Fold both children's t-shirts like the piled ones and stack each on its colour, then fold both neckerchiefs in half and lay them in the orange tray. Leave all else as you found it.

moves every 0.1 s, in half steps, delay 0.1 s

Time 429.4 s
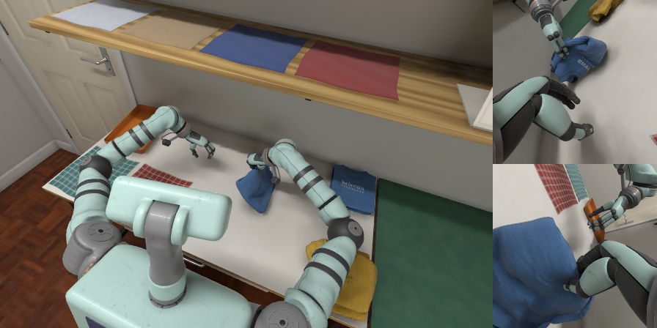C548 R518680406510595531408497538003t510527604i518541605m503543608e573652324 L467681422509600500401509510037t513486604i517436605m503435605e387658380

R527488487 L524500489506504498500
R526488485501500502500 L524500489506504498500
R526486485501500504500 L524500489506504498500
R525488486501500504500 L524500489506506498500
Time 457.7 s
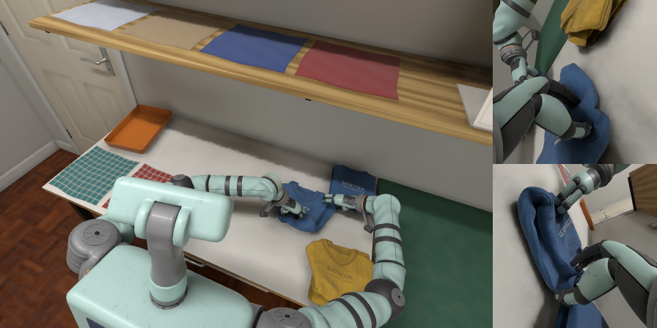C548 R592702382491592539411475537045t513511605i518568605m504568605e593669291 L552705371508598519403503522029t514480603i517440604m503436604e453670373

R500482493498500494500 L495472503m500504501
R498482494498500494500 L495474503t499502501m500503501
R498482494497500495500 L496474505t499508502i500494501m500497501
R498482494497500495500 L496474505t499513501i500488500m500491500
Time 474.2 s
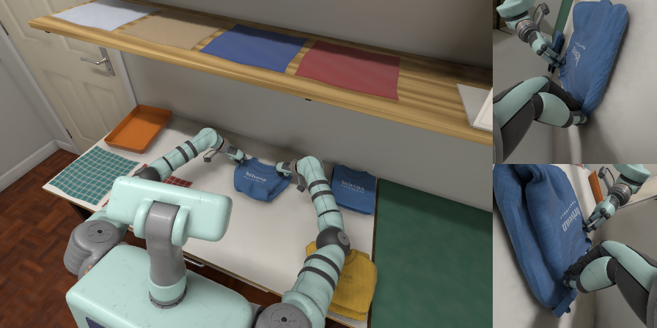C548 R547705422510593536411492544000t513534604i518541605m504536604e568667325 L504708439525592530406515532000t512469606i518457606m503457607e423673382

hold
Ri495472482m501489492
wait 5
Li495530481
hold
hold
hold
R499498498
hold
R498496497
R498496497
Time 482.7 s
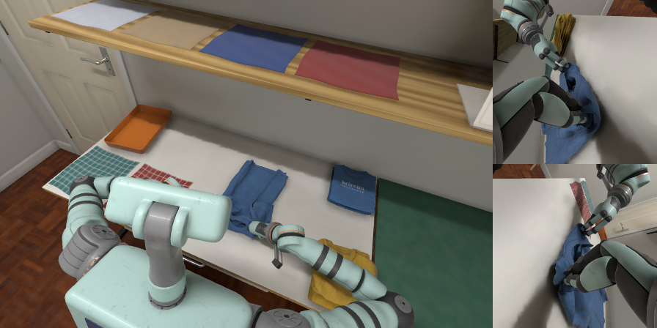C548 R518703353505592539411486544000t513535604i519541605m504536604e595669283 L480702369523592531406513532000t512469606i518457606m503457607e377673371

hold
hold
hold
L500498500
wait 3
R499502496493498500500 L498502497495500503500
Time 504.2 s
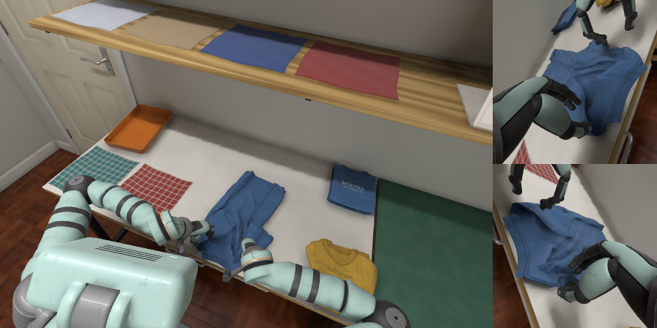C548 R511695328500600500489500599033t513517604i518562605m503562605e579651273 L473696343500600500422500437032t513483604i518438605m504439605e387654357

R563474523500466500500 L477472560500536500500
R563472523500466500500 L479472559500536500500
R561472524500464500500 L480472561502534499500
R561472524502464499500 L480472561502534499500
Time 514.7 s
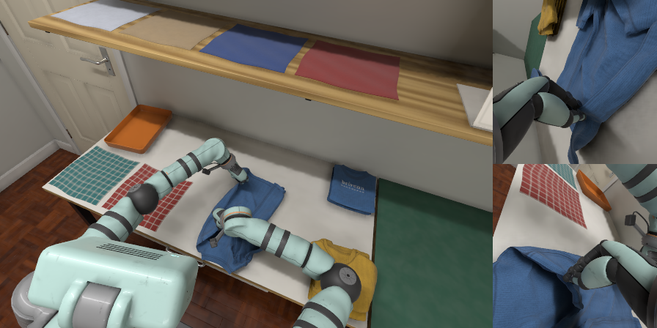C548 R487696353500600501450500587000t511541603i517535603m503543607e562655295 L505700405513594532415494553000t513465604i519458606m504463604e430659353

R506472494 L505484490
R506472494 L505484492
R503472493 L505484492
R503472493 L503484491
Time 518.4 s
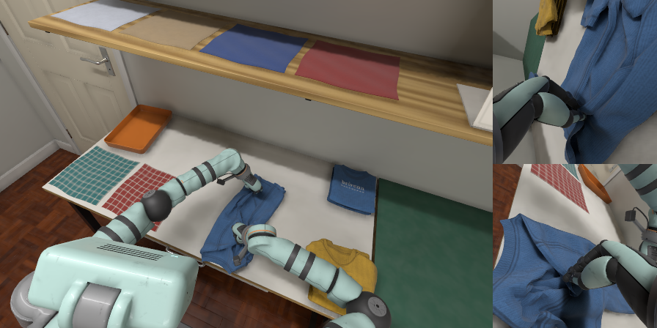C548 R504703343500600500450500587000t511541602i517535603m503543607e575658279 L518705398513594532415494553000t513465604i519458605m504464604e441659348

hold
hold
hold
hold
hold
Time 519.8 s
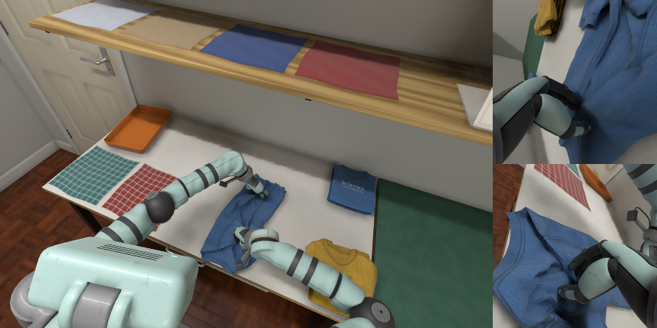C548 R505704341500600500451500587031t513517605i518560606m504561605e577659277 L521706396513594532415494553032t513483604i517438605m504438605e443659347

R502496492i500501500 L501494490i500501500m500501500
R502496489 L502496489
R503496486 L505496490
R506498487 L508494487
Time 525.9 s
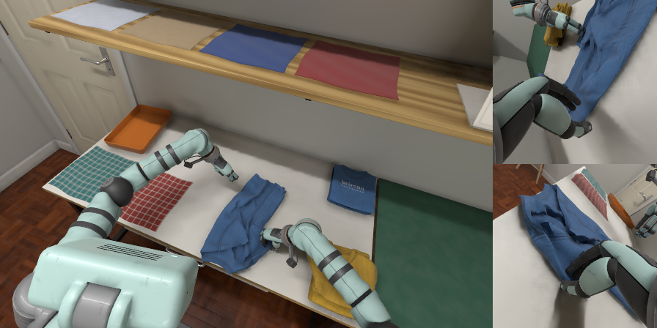C548 R529708342500600500418500557010t513527605i518548606m504551605e582661266 L491687402513594532415494553030t513482604i517439605m504439605e411657358

R494498502t499505500i500493499m500495500
Rt500505500i500492498m500495500
R496496501t500506500m500495500
R496496501t500506500m500495500
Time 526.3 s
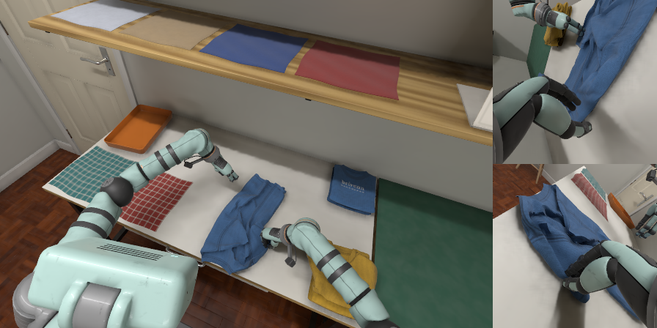C548 R528708343500600500418500557000t512531605i519542606m504545606e582661266 L491687402513594532415494553030t513482604i517439605m504439605e411657358

R496498501t500508499m500494499
Rt501505498
Rt502521492i497486494m500494496
Rt504535482i495477487m501490493
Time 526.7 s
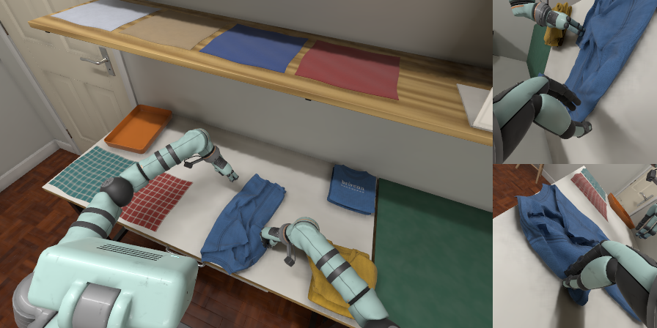C548 R528708343500600500418500557000t512532606i519542605m504542606e581661267 L491687402513594532415494553030t513482604i517439605m504439605e411657358

Rt507544472i494472482m501487491
hold
Rt507541473m502490494
hold
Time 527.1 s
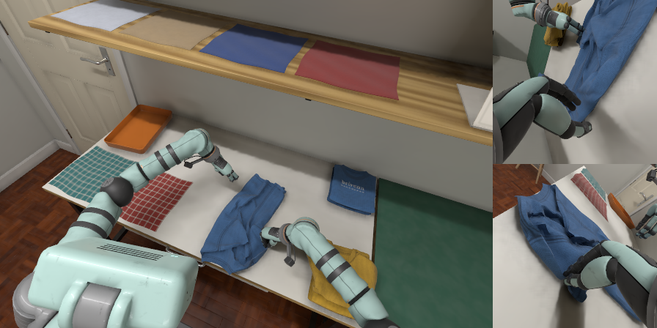C548 R528708343500600500418500557000t512535605i519541605m503539603e581661267 L491687402513594532415494553030t513482604i517439605m504439605e411657358

hold
R494484499501500497500
R492472498498500494500
R489466498497500495500
R487466499498500497500
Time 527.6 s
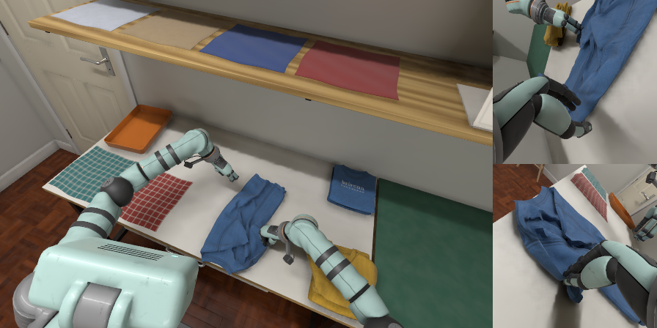C548 R527704343502600499418502557000t512535605i519541605m503539603e581659268 L491687402513594532415494553030t513482604i517439605m504439605e410657358

R490468499498500494500
R489468498498500494500
R484472501498500497500
R479476501498500497500
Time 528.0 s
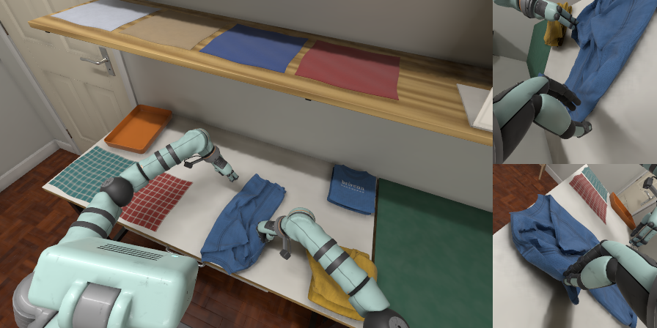C548 R525698343506600498418506557000t512535605i519541605m503539603e581654270 L491687402513594532415494553030t513482604i517439605m504439605e410657358

R479478501499500496500
R481478500499500496500
R481476500498500497500
R479478501498500497500
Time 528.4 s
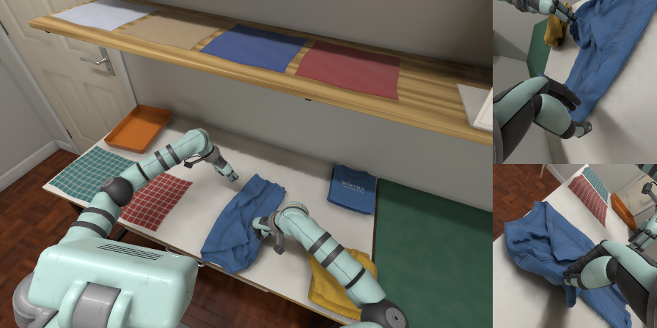C548 R520694344509600496418510557000t512535605i519541605m503539603e579651274 L491687402513594532415494553030t513482604i517439605m504439605e410657358

R475482502499500496500
R472488501498500494500
R471492503
R471490503499500496500
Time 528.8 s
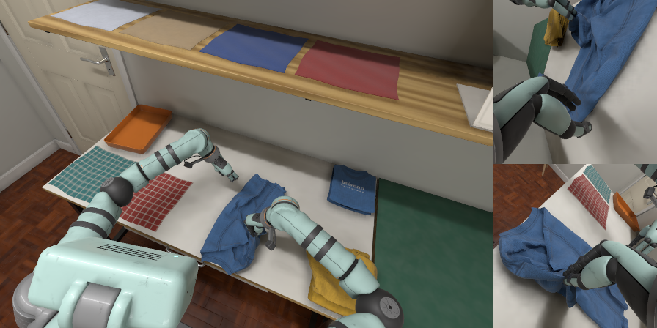C548 R515691345513599495419513556000t512535605i519541605m503539603e577648279 L491687402513594532415494553030t513482604i517439605m504439605e410657358

R471490503499500496500
R471492503498500497500
R473498503498500497500
R473502503499500496500
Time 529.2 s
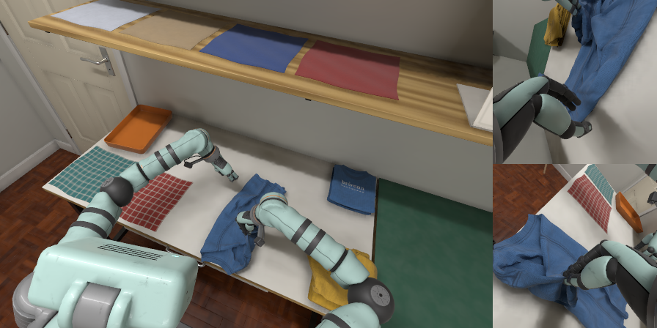C548 R509690346515599493419516556000t512535605i519541605m503539603e573647284 L491687402513594532415494553030t513482604i517439605m504439605e410657358

R472506501499500496500
R471506503499500496500
R471506503499500496500
R472508501498500497500
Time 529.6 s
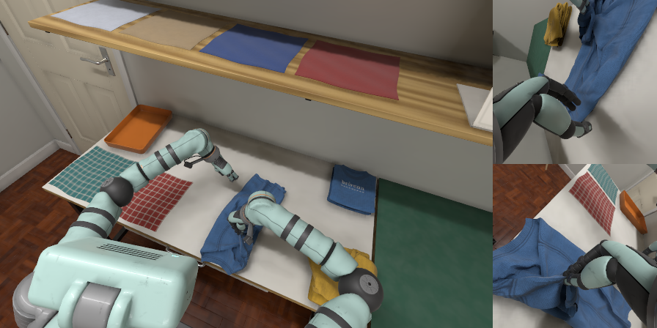C548 R502692347519598492420520556000t512535605i519541605m503539603e568646290 L491687402513594532415494553030t513482604i517439605m504439605e410657358

R474514500498500497500
R475522502498500494500
R477526501498500494500
R479522501499500496500
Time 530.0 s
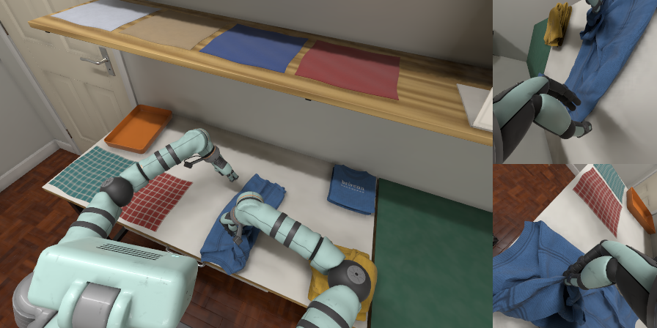C548 R497696348523597491420524556000t512536605i519540605m503539604e564647294 L491687402513594532415494553030t513482604i517439605m504439605e410657358

R487512499t508535476
R496502498
R499498498500500500500
hold
hold
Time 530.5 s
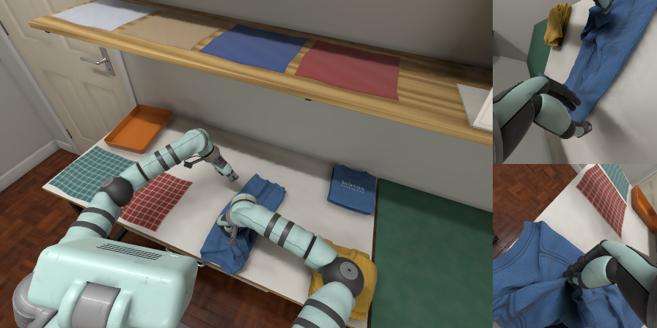C548 R495699348524597490421525556000t510540603i519540605m503539604e562649296 L491687402513594532415494553030t513482604i517439605m504439605e410657358

R496500498
R489504498
R483508499
R482508502
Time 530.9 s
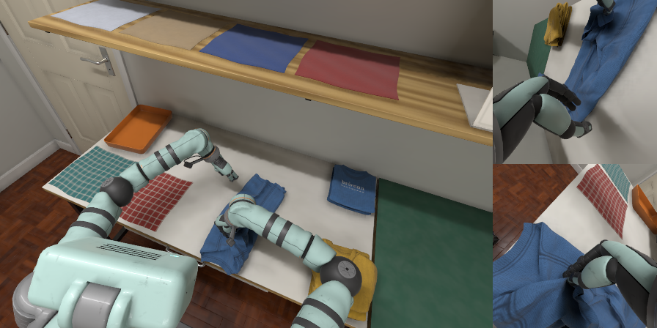C548 R493700348524597490421525556000t510540603i519540605m503539604e561649296 L491687402513594532415494553030t513482604i517439605m504439605e410657358

R486508500
R490510499
R493510500
R494510499
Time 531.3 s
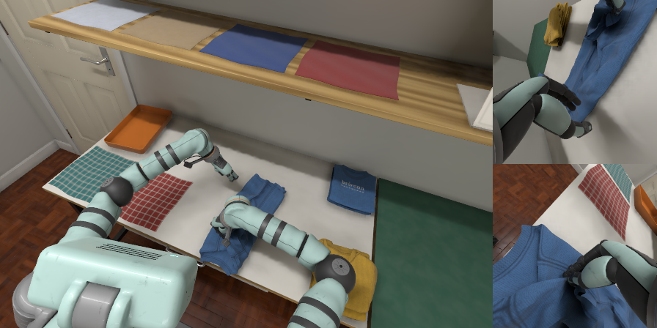C548 R490703349524597490421525555000t510540603i519540605m503539604e558651298 L491687402513594532415494553030t513482604i517439605m504439605e410657358

R496508498
hold
hold
hold
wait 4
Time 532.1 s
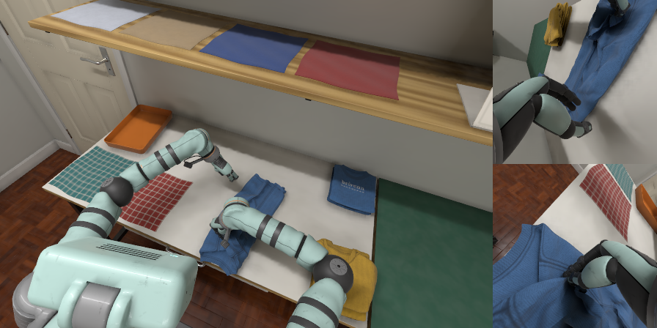C548 R490704349524597490421525555000t510540603i519540605m503539604e558652299 L490687402513594532415494553030t513482604i517439605m504439605e410657358

R500496500t508534477i494474483
R498496501t506521488i497486492m500499497
R496496501t503496499i499504499m500511501
R494496499t502478501i500519500m499521502
R496496501t503473502i499521500m500515501
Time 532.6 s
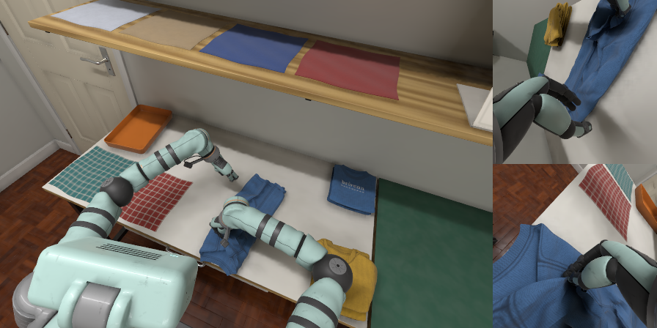C548 R490704349524597490421525556000t510541602i519542605m503542603e557652299 L491687402513594532415494553030t513482604i517439605m504439605e410657358

R496496501t504473502i498521500m501513501
R494496502t501490500i499508500m501506500
R494496502t500499500i500501500
R496496501t500503500i500497500
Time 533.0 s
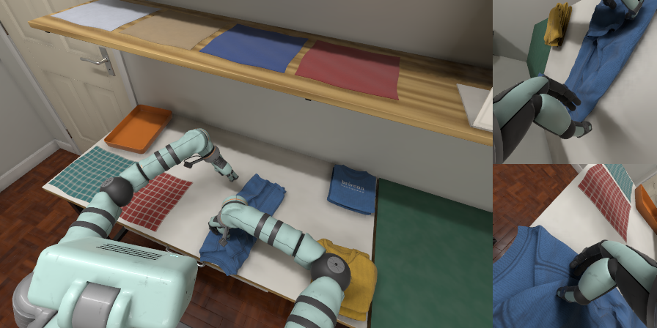C548 R488704350524597490421525555036t513514604i517564605m503561605e556652300 L491687402513594532415494553030t513482604i517439605m504439605e410657358

R496496501
R492496503
R489496505
R487496506
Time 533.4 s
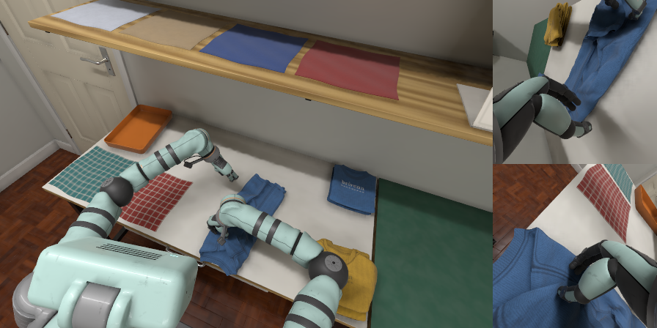C548 R487704351524597490421525556032t513517604i517561605m503561605e555652301 L491687402513594532415494553030t513482604i517439605m504439605e410657358

R487498506
R489498505
R489496505
R492496503
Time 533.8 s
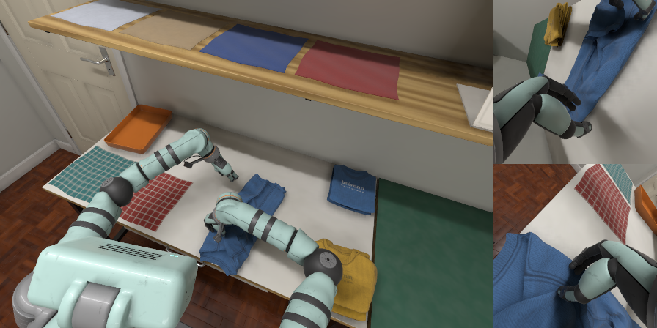C548 R484704353524597490421525556032t513517604i517561605m503561605e552652303 L490687402513594532415494553030t513482604i517439605m504439605e410657358

hold
hold
hold
R502488496 L493496486494488499500
R502478496 L485496474491476497500
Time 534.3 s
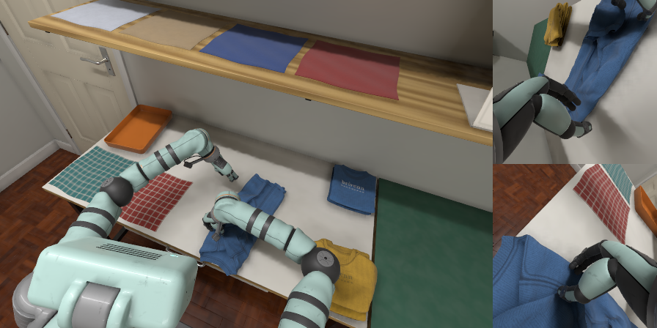C548 R483704353524597490421525556032t513517604i517561605m503561605e551652303 L490687402513594532415494553030t513482604i517439605m504439605e410657358

R502474496 L482496469490474495500
R502474496 L481498467488474496500
R502476496 L482498469488474496500
R503476498 L483496470488474496500
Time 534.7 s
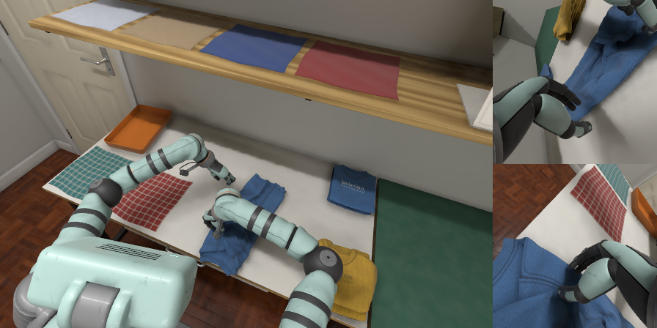C548 R484699353524597490421525556032t513517604i517561605m503561605e552648303 L486687395510596526406501533030t513482604i517439605m504439605e398659358

R503474498 L481496472488474496500
R506476494500502500500 L482496469489472498500
R519482485504514502500 L484498460492470498500e463490495
R535488473506528506500 L486500449492470498500
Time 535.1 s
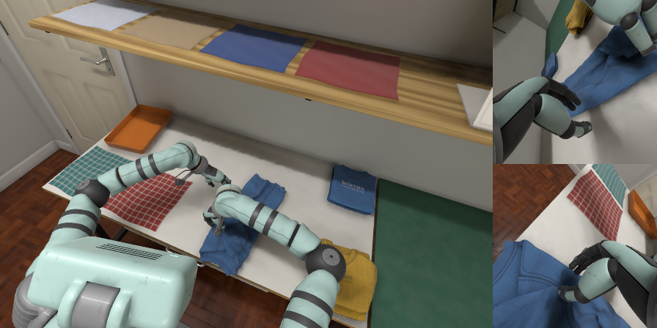C548 R485695353524597490421525556032t513517604i517561605m503561605e553646302 L483687389508598520401505515030t513482604i517439605m504439605e391659357

R542492465507534507500 L487500444490470499500
R542494465507534507500 L488502446490468499500
R541494468507534507500 L487502447492466498500
R540494469506534506500 L485502448492468498500
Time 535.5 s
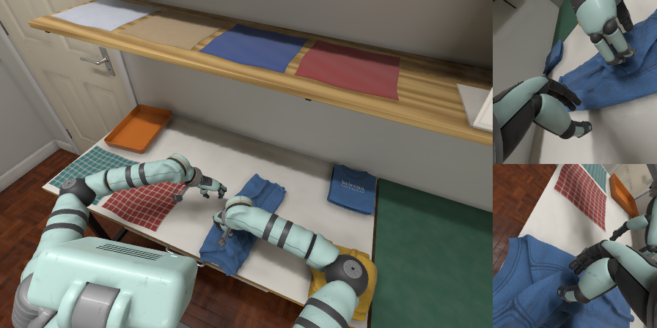C548 R493693346517598491436518575032t513517604i517561605m503561605e563644294 L479688378505599515401506490030t513482604i517439605m504439605e383656355

R540494467506534506500 L485502448491468501500
R540494467509534506500 L485502448489468502500
R541494468509534506500 L487502447491468501500
R541494468506534506500 L487502447491468501500
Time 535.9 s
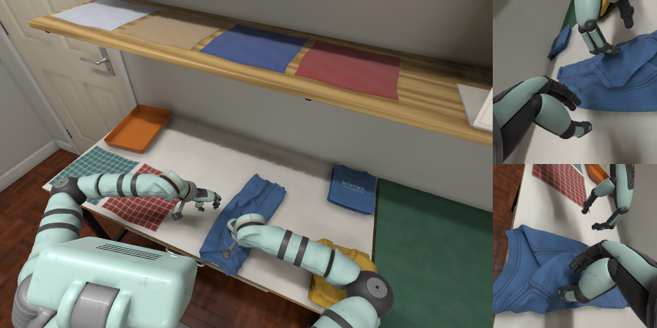C548 R502692340509599494457510590032t513517604i517561605m503561605e572642284 L476689366502599510406505465030t513482604i517439605m504439605e380654354

R540494467506534506500 L487502447490466499500
R540492467506534506500 L484502446490466499500
R539492468506534506500 L484502446493468500500
R535494470506532506500 L487502451493470500500
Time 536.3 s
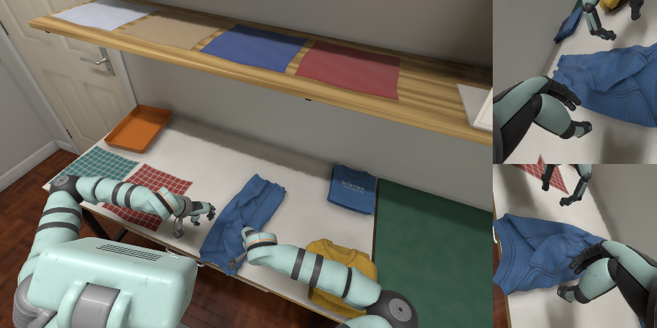C548 R511691333503600497482503598032t513517604i517561605m503561605e579640274 L473690354500600504418502442030t513482604i517439605m504439605e380652355

R521496481505520504500 L492500469494482499500
L498498489497494499500
hold
hold
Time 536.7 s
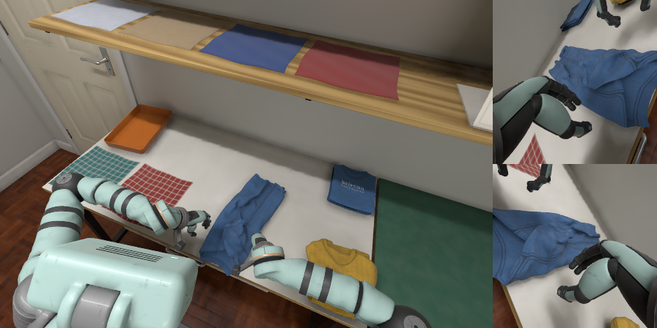C548 R516691329500600501498499600032t513517604i517561605m503561605e582639269 L471691348501600500427501431030t513482604i517439605m504439605e383650356

R499496498 L499496498
hold
hold
L501496497
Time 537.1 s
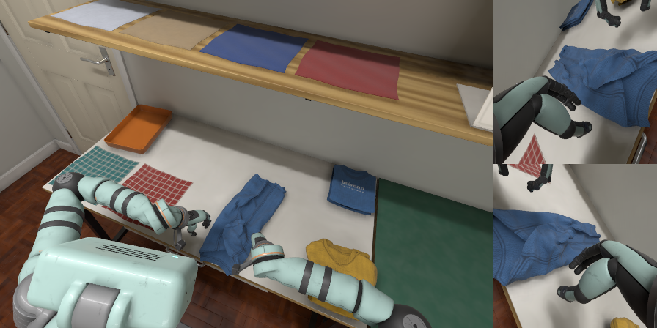C548 R516691329500600500497500600032t513517604i517561605m503561605e582639269 L471691348501600500427500431030t513482604i517439605m504439605e383650356

hold
hold
R482512490502504499500t500497500i500504500m500504500 L503510483502502499500t500503500i500497500m500497500
R462526482504506499500t500494500i500506500m500506500 L506524470503504498500
